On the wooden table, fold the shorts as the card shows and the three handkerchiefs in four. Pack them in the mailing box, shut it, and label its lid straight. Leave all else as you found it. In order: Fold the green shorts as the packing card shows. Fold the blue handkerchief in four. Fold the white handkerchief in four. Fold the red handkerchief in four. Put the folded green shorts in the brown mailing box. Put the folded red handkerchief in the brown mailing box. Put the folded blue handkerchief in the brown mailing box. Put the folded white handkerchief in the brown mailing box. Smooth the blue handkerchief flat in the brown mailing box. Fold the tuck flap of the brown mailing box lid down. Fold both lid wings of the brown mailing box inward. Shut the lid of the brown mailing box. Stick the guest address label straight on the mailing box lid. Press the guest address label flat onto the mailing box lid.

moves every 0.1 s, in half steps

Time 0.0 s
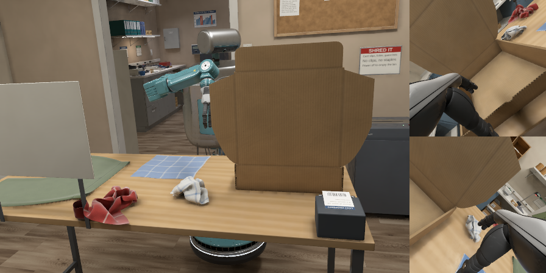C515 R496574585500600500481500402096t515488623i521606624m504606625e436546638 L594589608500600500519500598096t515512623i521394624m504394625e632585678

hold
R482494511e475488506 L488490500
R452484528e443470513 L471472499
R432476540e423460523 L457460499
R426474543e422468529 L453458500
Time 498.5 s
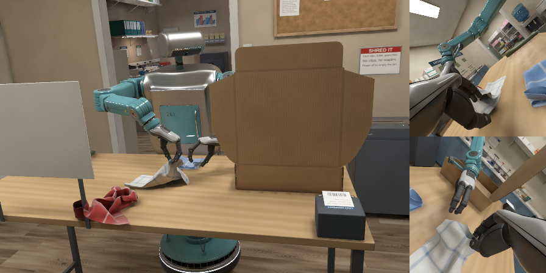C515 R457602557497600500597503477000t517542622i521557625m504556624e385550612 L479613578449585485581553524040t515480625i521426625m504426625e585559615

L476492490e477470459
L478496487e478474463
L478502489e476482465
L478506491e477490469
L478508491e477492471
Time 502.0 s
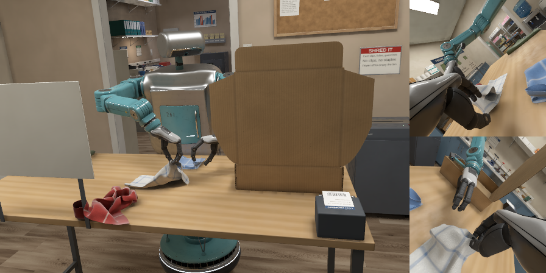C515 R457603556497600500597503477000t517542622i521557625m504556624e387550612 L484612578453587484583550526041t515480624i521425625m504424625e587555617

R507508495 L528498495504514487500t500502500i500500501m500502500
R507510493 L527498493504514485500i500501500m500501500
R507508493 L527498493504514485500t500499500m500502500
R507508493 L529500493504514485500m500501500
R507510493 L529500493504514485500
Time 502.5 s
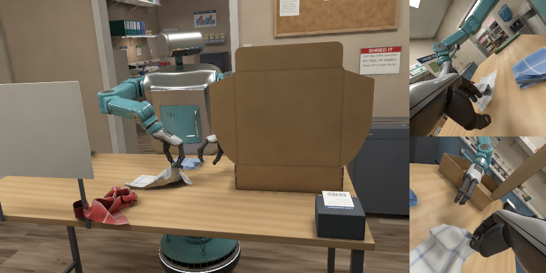C515 R459605555497600501597503477000t517542622i521557625m504556624e390552611 L492612577463593493591538516040t515481624i521426626m504426625e588555619

R511518490 L521500494502508489500
R516528487 L512500496
R520534485 L508500499
R518532485 L506500499
R511520490
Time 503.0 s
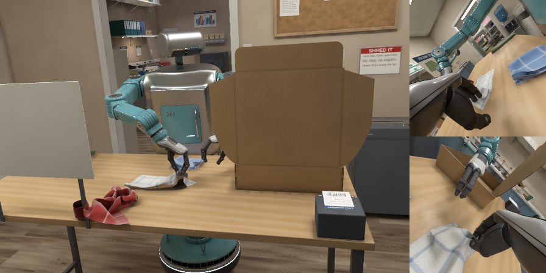C515 R463613551497600501597503477000t517542622i521557625m504556624e397556610 L495612576466594494593535514040t515481624i521426625m504426625e589554620

R503508495
hold
R500500500
hold
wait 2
R492482501 L496488501495502497500t500501500i500499500m500499500
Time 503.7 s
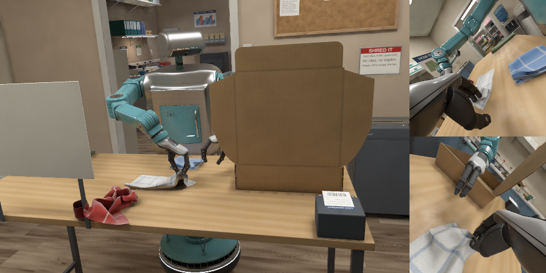C515 R464613551497600500597503477000t517542622i521557625m504556624e399557610 L495612576466594494593535514040t515481624i521426625m504426625e589554620

R484464503 L492476503491504493500t500502500i500497500m500498500
R480456501e478468500 L490470504489504494500
R482456503 L490470504489504494500t500503500m500497500
R482456503 L490470504489504494500i500498500
R482456503 L490472504489504494500t500503500i500498500m500498500
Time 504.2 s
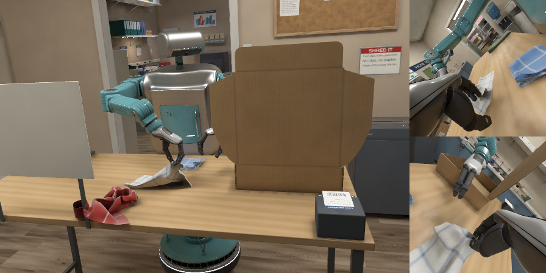C515 R458601552497600500597503477000t517542622i521557625m504556624e393550610 L493604577472595486595530507047t515484624i521423626m504422625e589552620

R480456503 L490470504489504494500i500498500m500498500
R480458503 L488470504489504494500t500502500i500498500m500498500
R480456501 L479466506489506494500
R478454500 L469462507489506492500t500502500i500498500m500499500
R475452498500500498500 L465460508487504492500i500499500m500499500
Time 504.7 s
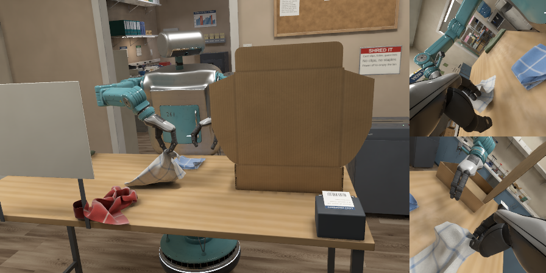C515 R453589552497600500597503477000t517542622i521557625m504556624e388545611 L487595578477595476597523500051t515486624i521420625m504420625e587551617

R475454498 L463458510487504494500i500499500m500499500
R476454500502498498500 L465458510487506494500i500499500m500499500
R476452500502500498500e485474507 L465460510487506492500t500501500m500499500e476486465
R475454498500500498500e485472509 L463460510487506492500i500499500m500499500
R475454498500500498500 L463460510489504492500
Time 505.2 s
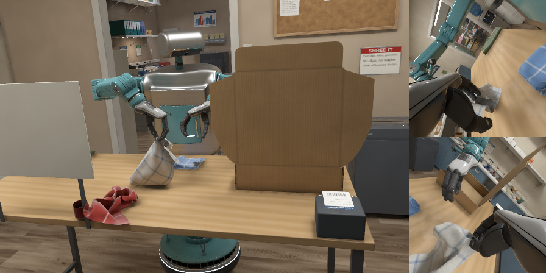C515 R446577552499600500597501477000t517542622i521557625m504556624e384539613 L478584580482592466598516493054t515488624i521419625m504419625e581548608

R484456499500500498500 L463464510489504494500
R491460497 L461468508487504494500
R494462499 L459472509487506492500
R494462499 L459472511487506492500
R494462499 L459472511487506492500
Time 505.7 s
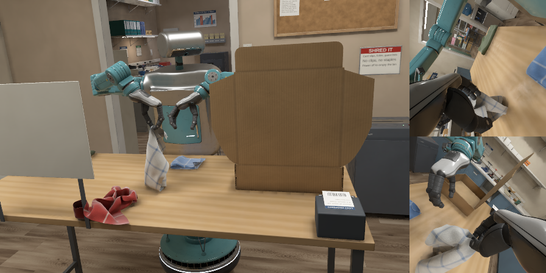C515 R444566551500600500597500477000t517542622i521557625m504556624e384534613 L468576582487589456599508487054t515488624i521419625m504418625e570545596

R496462499 L459472511487506494500
R493462497 L459472509487504494500
R493466497 L461474508489504494500
R496478499 L475482506493502495500
hold
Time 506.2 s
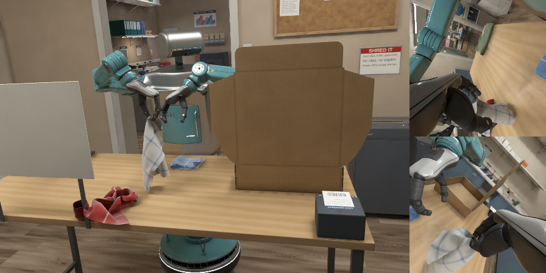C515 R442558551500600500597500477000t517542622i521557625m504556624e387530613 L459570583490585448599501484054t515488624i521419625m504418625e557539588

hold
hold
R500500500
hold
hold
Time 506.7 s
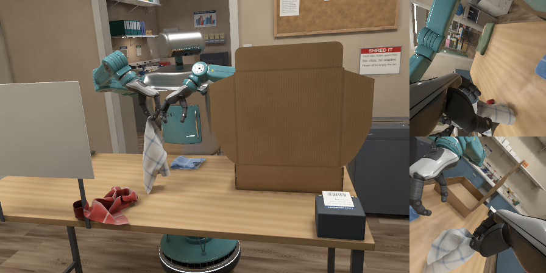C515 R443558551500600500597500477000t517542622i521557625m504556624e387529613 L459570583490585448599502484054t515488624i521419625m504418625e557539588

hold
hold
hold
hold
hold
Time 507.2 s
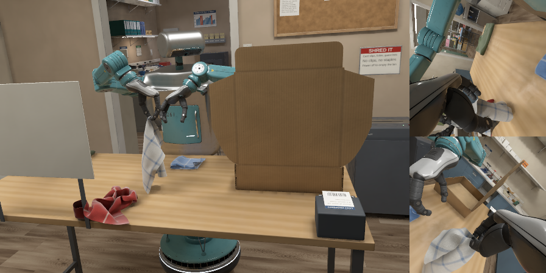C515 R443558551500600500597500477000t517542622i521557625m504556624e387529613 L459570583490585448599502484054t515488624i521419625m504418625e557539588

hold
hold
hold
hold
hold
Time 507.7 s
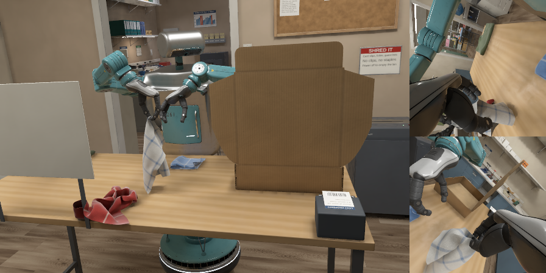C515 R443558551500600500597500477000t517542622i521557625m504556624e387529613 L459570583490585448599502484054t515488624i521419625m504418625e557539588

hold
hold
hold
hold
hold
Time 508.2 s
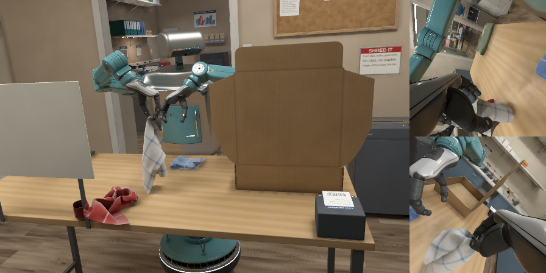C515 R443558551500600500597500477000t517542622i521557625m504556624e387529613 L459570583490585448599502484054t515488624i521419625m504418625e557539588

hold
hold
hold
hold
hold
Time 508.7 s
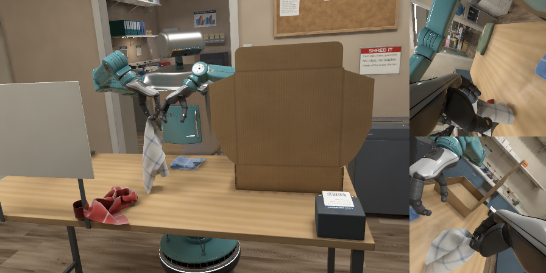C515 R443558551500600500597500477000t517542622i521557625m504556624e387529613 L459570583490585448599502484054t515488624i521419625m504418625e557539588

hold
hold
hold
hold
hold
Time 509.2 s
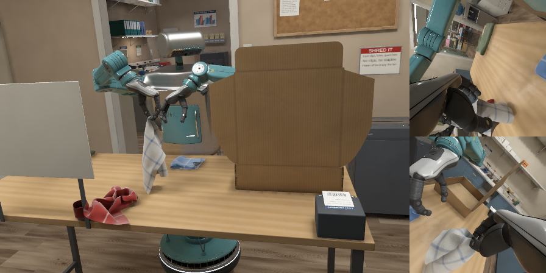C515 R443558551500600500597500477000t517542622i521557625m504556624e387529613 L459570583490585448599502484054t515488624i521419625m504418625e557539588

hold
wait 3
L502500500500500502500
L509502494502500512500t501501500i500499500m500499500
L516504489506500523500
L522504488508500527500
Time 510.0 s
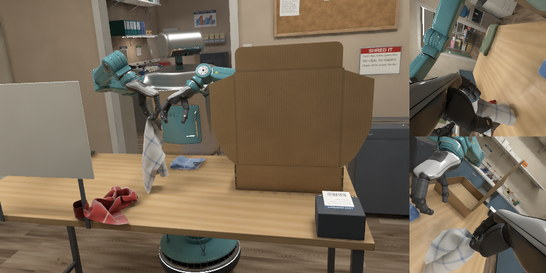C515 R442558551500600500597500477000t517542622i521557625m504556624e387529613 L461570582483585450598510484055t515488624i521418625m504418625e563542591

L522504486509500529500t500501500i500499500m500499500
L520504487507498529500e556522547
L522506486507498529500t500501500i500499500m500499500
L522506488509500529500t500501500
L522506488509500529500t500501500i500499500m500499500
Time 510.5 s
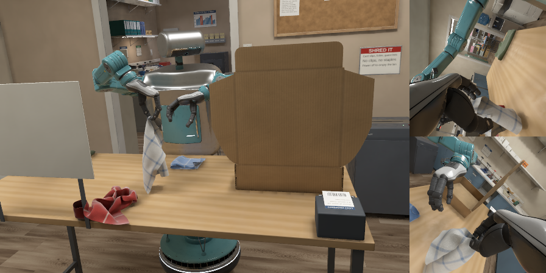C515 R443558551500600500597500477000t517542622i521557625m504556624e387529614 L466571579461581456592537486057t515489624i521417625m504417625e578549603

R500500500 L520506487509498529500t500501500
L520506487509498529500t500501500i500499500m500499500
L520506489509500529500
L520506489508500527500
L516506489506498523500
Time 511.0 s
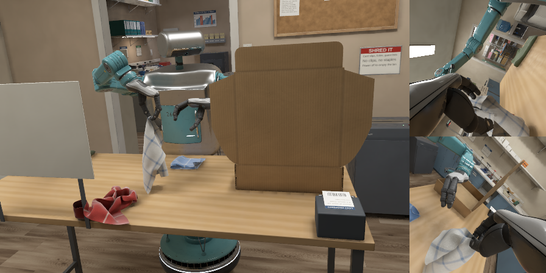C515 R443558551500600500597500477000t517542622i521557625m504556624e387529614 L470572577443572462580559490059t515490624i521416625m504416625e586551614

L511504490505498519500
L509502490505498515500
L509504490505500515500
L509504492505500515500
L509504492505500517500e501548518
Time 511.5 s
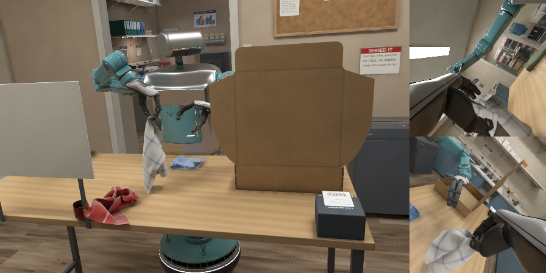C515 R443558551500600500597500477000t517542622i521557625m504556624e387529614 L472573575432564464570572495059t515490624i521416625m504416625e587559619

L509504492503500518500
L509504490506500521500
L512504488508498527500
L514506486509498529500e476600540
L514506486507498529500e465604544
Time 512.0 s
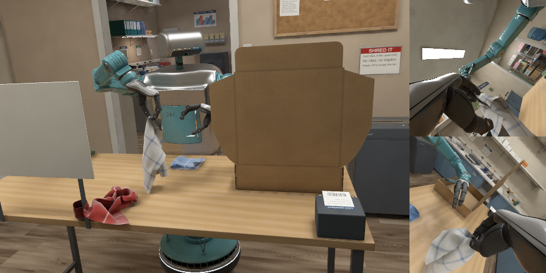C515 R443558551500600500597500477000t517542622i521557625m504556624e387529614 L475573572419549467551586500059t515490624i521416625m504416625e584578626

L514506488507498529500e458596543
L514508488509498529500e454588540
L514508488509498529500e446582539
L512506488508498527500e443570536
L507504493505500517500e463542520
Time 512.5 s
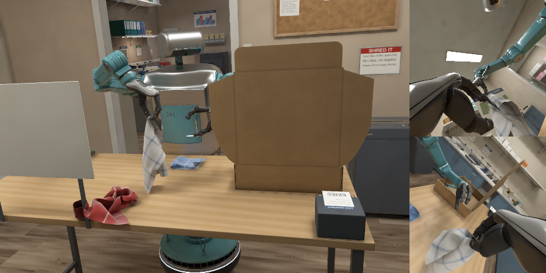C515 R443558551500600500597500477000t517542622i521557625m504556624e387529614 L478573569410530468530595506059t515490624i521416625m504416625e573599636

L502500498500500500500
R502500498 L503498495
hold
hold
hold
L502498498
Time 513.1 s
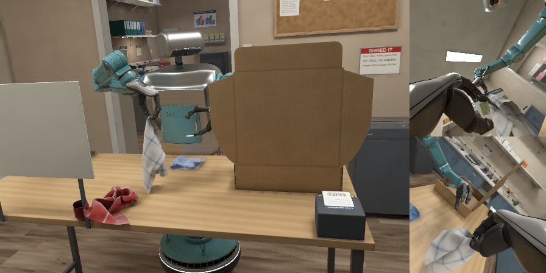C515 R442558551500600500597500477000t517542622i521557625m504556624e387529614 L478573569410530468530595506059t515490624i521416625m504416625e573599636

R502500498 L502490498
L502486498
L502484500
hold
hold
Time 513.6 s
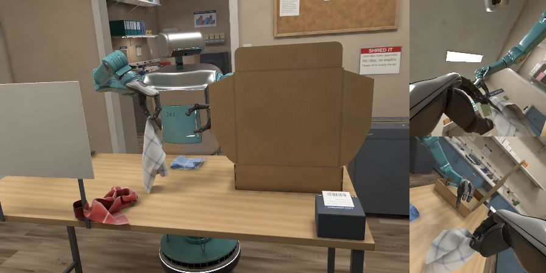C515 R443558551500600500597500477000t517542622i521557625m504556624e387529614 L479570569410530468530595506059t515490624i521416625m504416625e575597634

hold
hold
L500500500
hold
hold
hold
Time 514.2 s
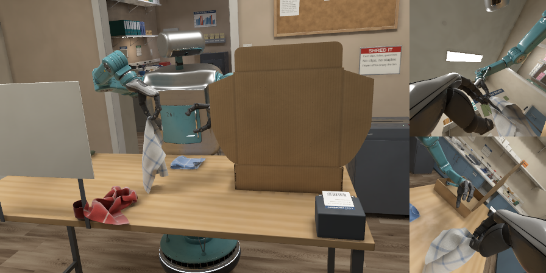C515 R443558551500600500597500477000t517542622i521557625m504556624e387529614 L479570569410530468530595506059t515490624i521416625m504416625e575597634

hold
hold
hold
hold
hold
Le508490497
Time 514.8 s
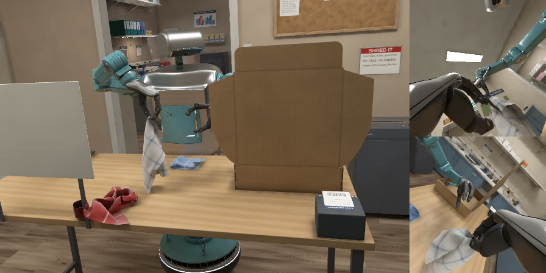C515 R443558551500600500597500477000t517542622i521557625m504556624e387529614 L479570569410530468530595506059t515490624i521416625m504416625e575597634

Le515482493
Le517478491
hold
hold
hold
hold
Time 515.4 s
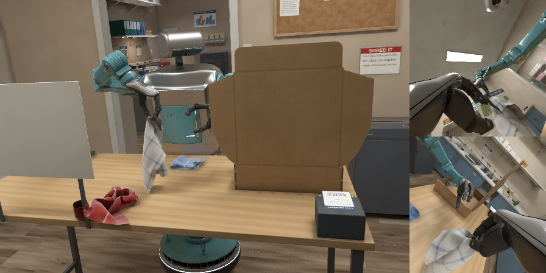C515 R443558551500600500597500477000t517542622i521557625m504556624e387529614 L479570569410530468530595506059t515490624i521416625m504416625e577593633

B500497500
B500487500
B500472500
B500459500
B500450500
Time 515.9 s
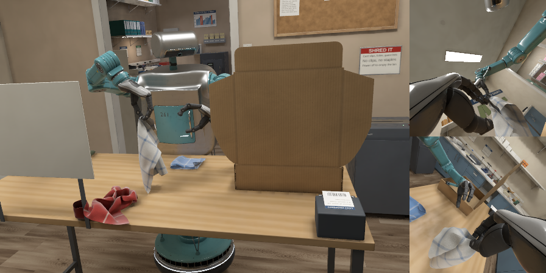C515 R432558554500600500597500477000t517542622i521557625m504556624e376529616 L468570571410530468530595506059t515490624i521416625m504416625e567594636

B500444500
B500442500
B500444500
B500449500
B500459500
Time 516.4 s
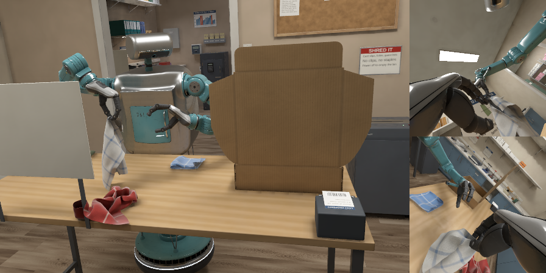C515 R404558561500600500597500477000t517542622i521557625m504556624e346529624 L440570579410530468530595506059t515490624i521416625m504416625e537594644

B500471500
B500485500
hold
hold
hold
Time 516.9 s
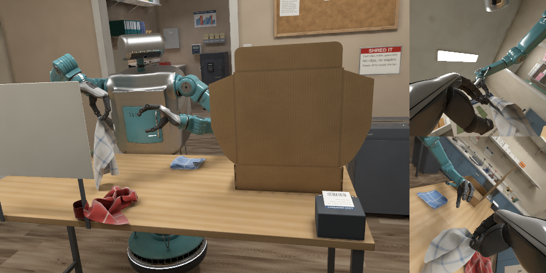C515 R394558564500600500597500477000t517542622i521557625m504556624e338529626 L430570581410530468530595506059t515490624i521416625m504416625e529594646

hold
hold
hold
hold
hold
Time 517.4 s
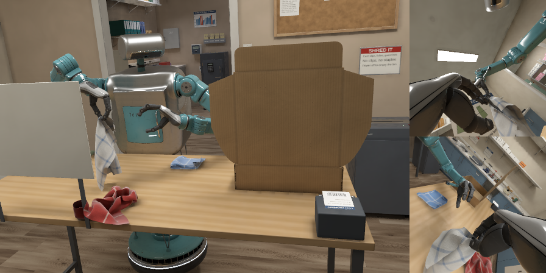C515 R394558564500600500597500477000t517542622i521557625m504556624e339529626 L430570581410530468530595506059t515490624i521416625m504416625e529594646

hold
hold
hold
hold
hold
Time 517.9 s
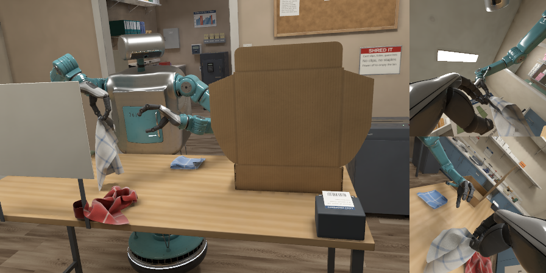C515 R394558564500600500597500477000t517542622i521557625m504556624e338529626 L430570582410530468530595506059t515490624i521416625m504416625e529594646

hold
hold
hold
hold
hold
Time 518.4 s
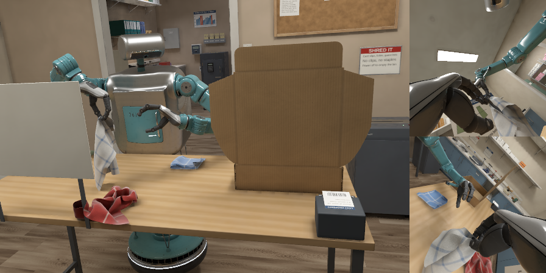C515 R394558564500600500597500477000t517542622i521557625m504556624e338529626 L430570582410530468530595506059t515490624i521416625m504416625e529594646

hold
hold
hold
hold
hold
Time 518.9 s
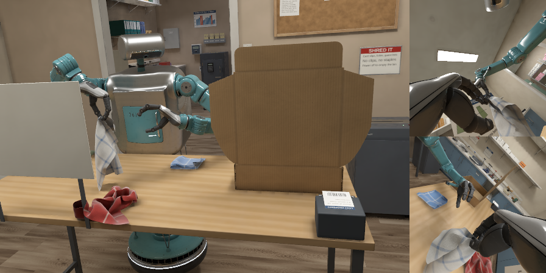C515 R394558564500600500597500477000t517542622i521557625m504556624e338529626 L430570582410530468530595506059t515490624i521416625m504416625e529594646

hold
hold
hold
hold
hold
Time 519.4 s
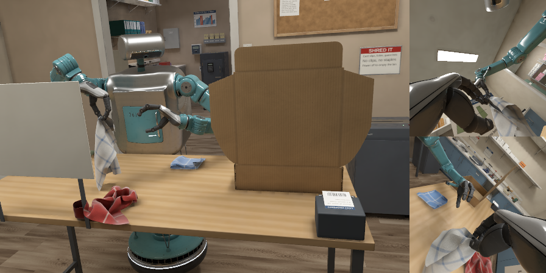C515 R394558564500600500597500477000t517542622i521557625m504556624e338529626 L430570582410530468530595506059t515490624i521416625m504416625e529594646

hold
hold
hold
hold
hold
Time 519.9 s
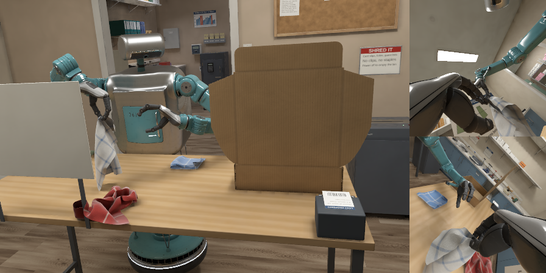C515 R394558564500600500597500477000t517542622i521557625m504556624e338529626 L430570582410530468530595506059t515490624i521416625m504416625e529594646

hold
hold
hold
hold
L498494498504504487500t500498500i500501500
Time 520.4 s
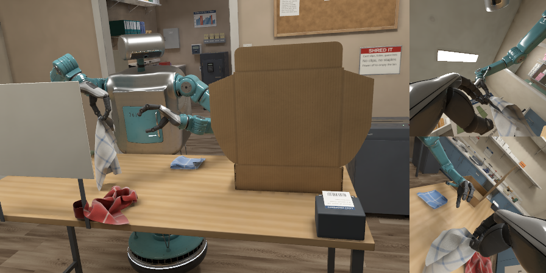C515 R394558564500600500597500477000t517542622i521557625m504556624e338529626 L430570582410530468530595506059t515490624i521416625m504416625e529594646

L495488497508508476500t500492500i500505500m500502500e532434460
L495486495510508472500t500497500i500502500e533420456
L495486495510508472500t500496500i500502500e525418457
L495486495509508470500t501488498i499508499m500505499e519416458
L495486495509508470500t500499500i500503500m500505500e510424460
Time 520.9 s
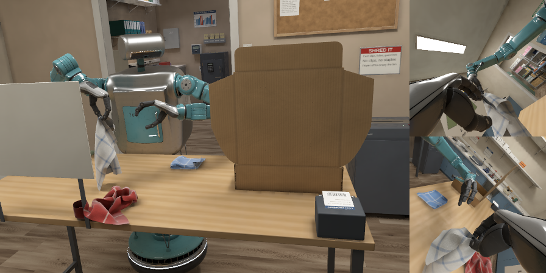C515 R394558564500600500597500477000t517542622i521557625m504556624e338529626 L429567581419554478553584510049t515483624i521421625m504418625e536574635

L495486493509508470500t500496500i500504500m500503500e502434461
L495486493510508472500t499504501i500499501m500502501e496446464
L495486495510508472500
L495486495510508474500
L493492495516498487500m500501500
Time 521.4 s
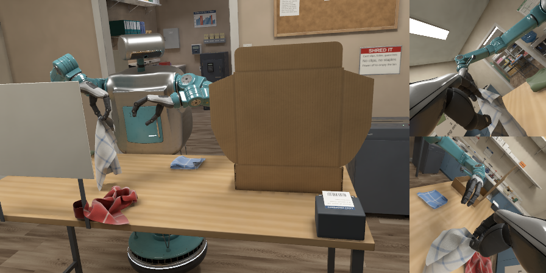C515 R394558564500600500597500477000t517542622i521557625m504556624e338529626 L428565580434575489574567512045t515483624i521423626m504423626e535561625

L493498495523486504500
L493502497524482512500
L493502497524482512500
L491502497524482512500
L491502497525480514500i500501500m500501500
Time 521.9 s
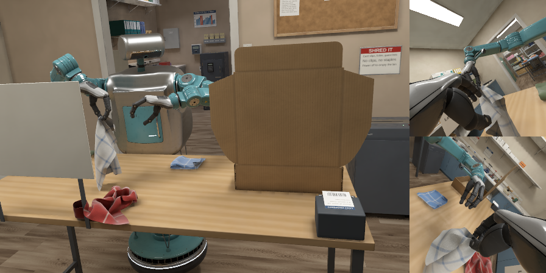C515 R394558564500600500597500477000t517542622i521557625m504556624e338529626 L426565579430571496565566537045t515483625i521423626m504423626e536559626

L493502497527480514500
L493502495526480512500
L493502497524482512500
L493502497524482512500t500499500
L492504499526482512500
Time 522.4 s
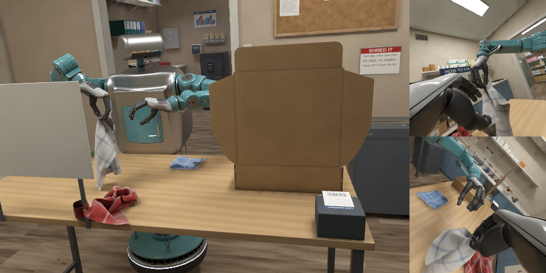C515 R394558564500600500597500477000t517542622i521557625m504556624e338529626 L424565578423564498551562560044t515483625i521424626m504424626e537556627

L492504499526482512500
L491502497527480514500
L493502495527480514500i500501500m500501500
L493502497527480514500
L493502497524480512500
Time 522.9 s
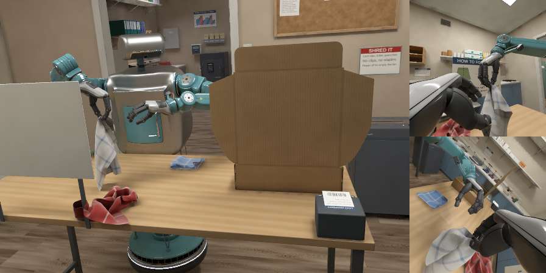C515 R394558564500600500597500477000t517542622i521557625m504556624e338529626 L422566577417555498532550581043t515482625i521424626m504424626e535564627

L491502497524480512500
L491504497526482512500t500499500
L491504497526482512500
L493502497524480512500
L494502499524480512500
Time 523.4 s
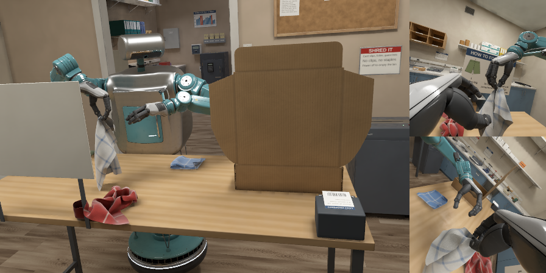C515 R394558564500600500597500477000t517542622i521557625m504556624e338529626 L420566576411545494509530595042t515482625i521425626m504425626e530574626

L492502499524482512500i500501500
L489504498526482512500
L491504497526480512500
L492502499524480512500
L492502499522482513500
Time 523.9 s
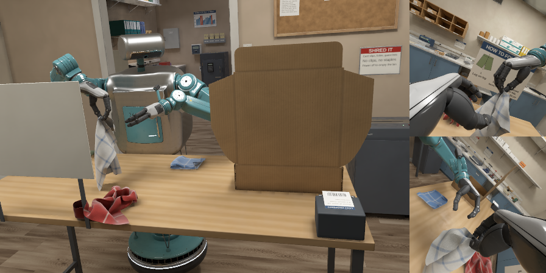C515 R394558564500600500597500477000t517542622i521557625m504556624e338529626 L417566576408536487489507599041t515481625i521425626m504425626e523583623

L494502499515490508500
hold
hold
hold
R496496503500510500500 L502500500
